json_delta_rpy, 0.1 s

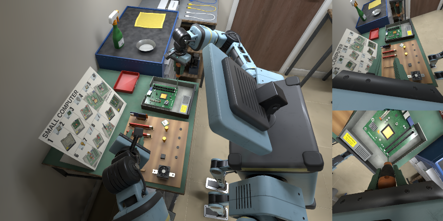R 454 -396 172, 1 3 -100, 86 -50 -1, 33. L 528 133 325, 16 -79 -59, -87 17 -47, 35. Base. Camera 365 417 911, 11 -57 -81, -98 -20 0

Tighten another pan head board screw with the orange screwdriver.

{"right": {"position": {"x": 0.1, "y": -0.5, "z": -0.2}, "rotation": {"roll": -0.2, "pitch": 0.0, "yaw": 12.3}, "grip": 0.00}}
